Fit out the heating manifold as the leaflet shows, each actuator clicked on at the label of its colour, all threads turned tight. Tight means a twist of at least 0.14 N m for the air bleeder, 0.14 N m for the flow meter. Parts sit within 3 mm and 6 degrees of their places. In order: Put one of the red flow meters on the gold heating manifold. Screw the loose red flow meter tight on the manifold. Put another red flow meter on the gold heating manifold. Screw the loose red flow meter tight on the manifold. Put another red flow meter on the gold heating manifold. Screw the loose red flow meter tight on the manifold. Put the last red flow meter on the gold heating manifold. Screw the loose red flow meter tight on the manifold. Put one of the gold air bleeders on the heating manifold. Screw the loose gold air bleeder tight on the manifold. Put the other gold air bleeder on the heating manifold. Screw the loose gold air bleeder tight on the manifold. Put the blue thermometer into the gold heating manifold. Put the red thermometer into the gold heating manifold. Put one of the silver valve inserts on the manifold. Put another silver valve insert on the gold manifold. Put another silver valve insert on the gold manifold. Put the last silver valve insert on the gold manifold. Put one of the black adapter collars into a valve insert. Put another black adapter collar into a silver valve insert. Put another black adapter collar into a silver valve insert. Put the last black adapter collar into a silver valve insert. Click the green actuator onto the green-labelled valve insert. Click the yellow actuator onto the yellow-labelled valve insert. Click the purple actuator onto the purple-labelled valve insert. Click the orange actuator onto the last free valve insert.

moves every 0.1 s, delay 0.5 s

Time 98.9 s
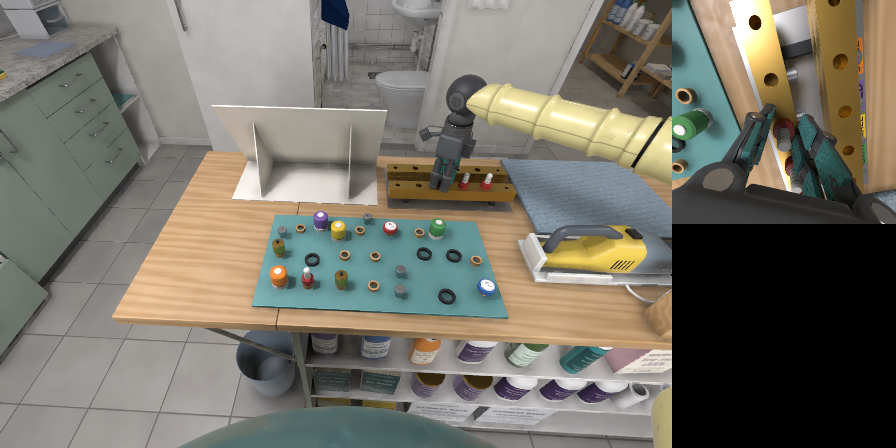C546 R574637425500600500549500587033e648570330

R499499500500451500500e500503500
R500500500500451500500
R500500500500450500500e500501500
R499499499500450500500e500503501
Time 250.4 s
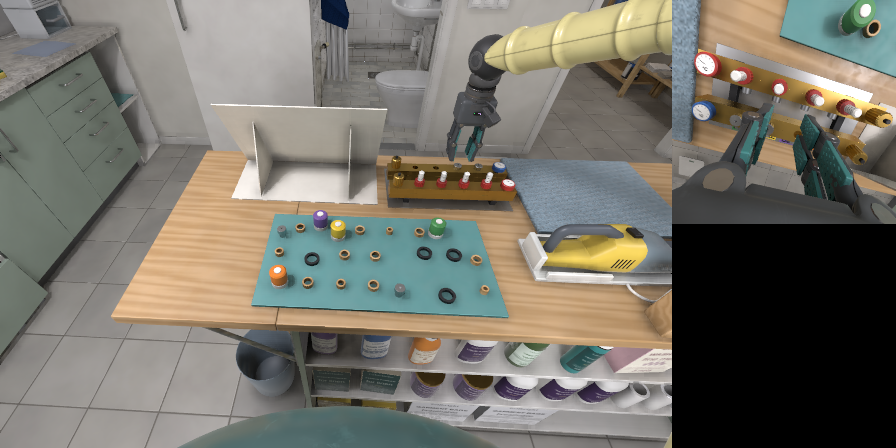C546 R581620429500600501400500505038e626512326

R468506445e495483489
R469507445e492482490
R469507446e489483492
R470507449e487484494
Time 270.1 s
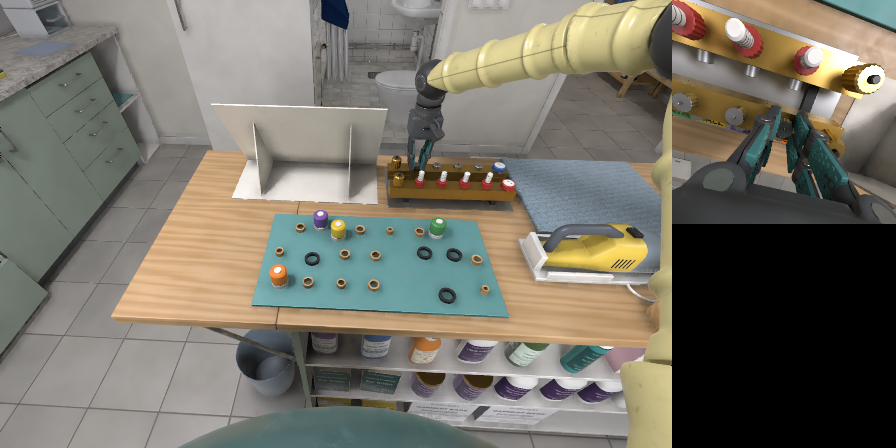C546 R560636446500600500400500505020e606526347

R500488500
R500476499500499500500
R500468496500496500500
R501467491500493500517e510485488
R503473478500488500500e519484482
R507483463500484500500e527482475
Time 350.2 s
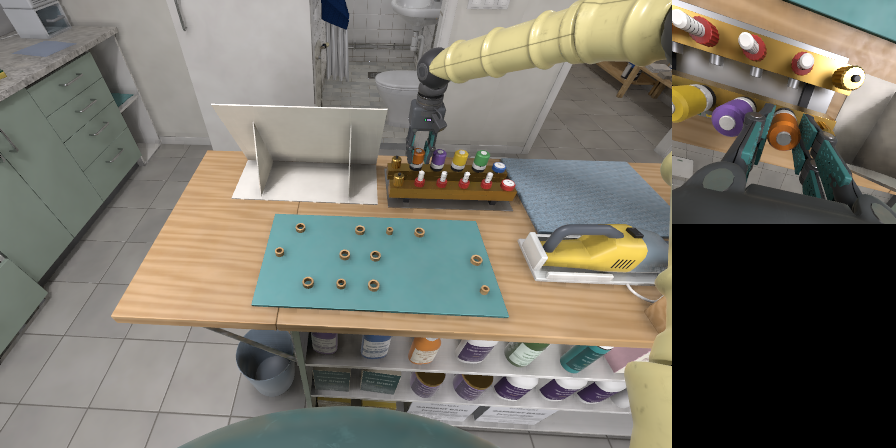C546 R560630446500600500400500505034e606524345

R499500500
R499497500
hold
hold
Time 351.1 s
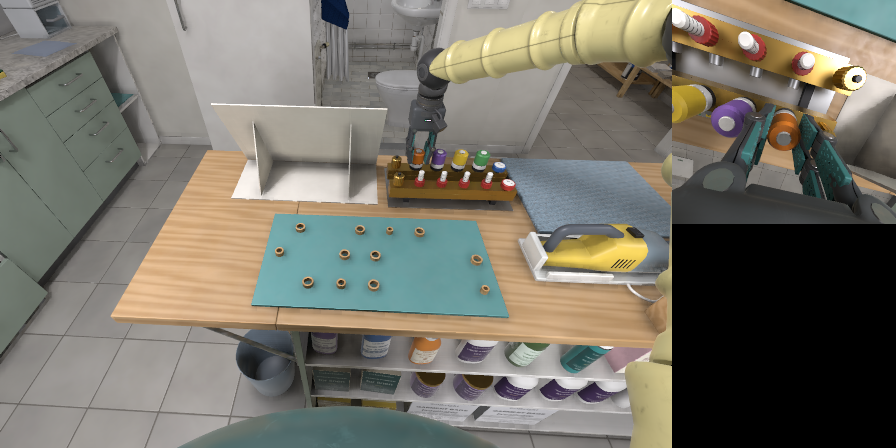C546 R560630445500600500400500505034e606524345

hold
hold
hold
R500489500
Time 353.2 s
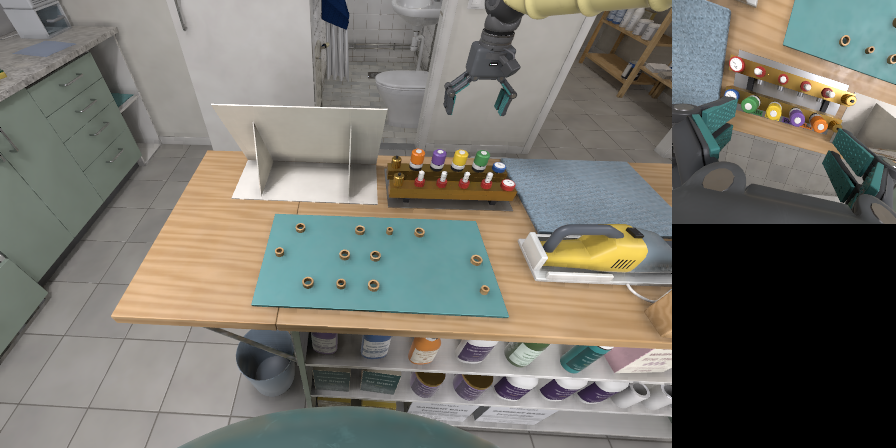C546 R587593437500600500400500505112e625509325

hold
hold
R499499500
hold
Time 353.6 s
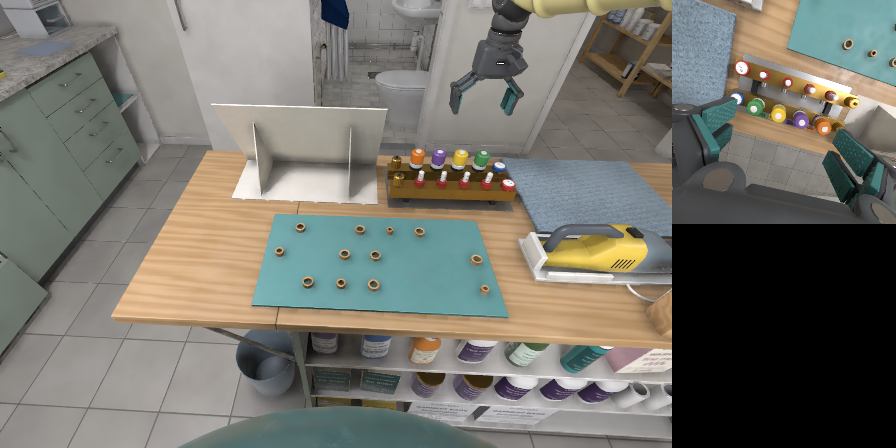C546 R589593436500600500400500505112e626509324

hold
hold
hold
hold
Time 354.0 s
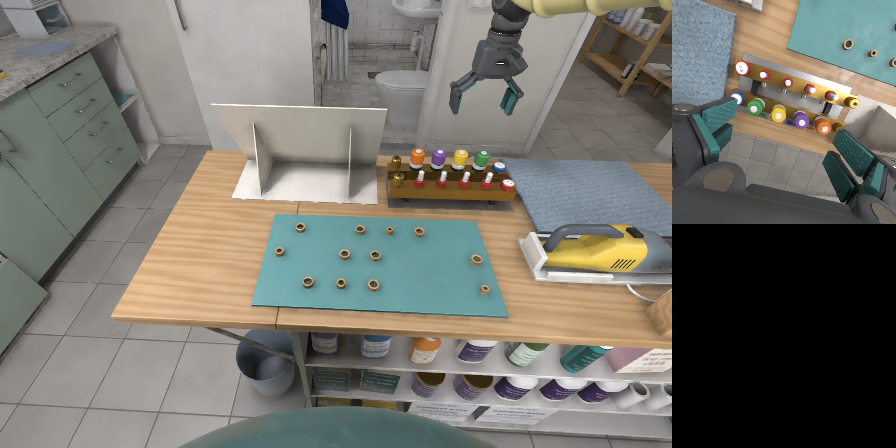C546 R589593436500600500400500505112e625509325

hold
hold
hold
hold
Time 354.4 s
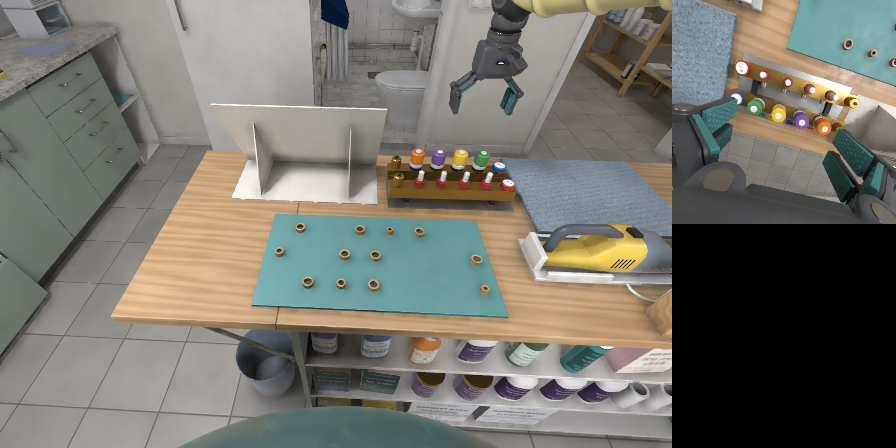C546 R589593436500600500400500505112e625509325

done
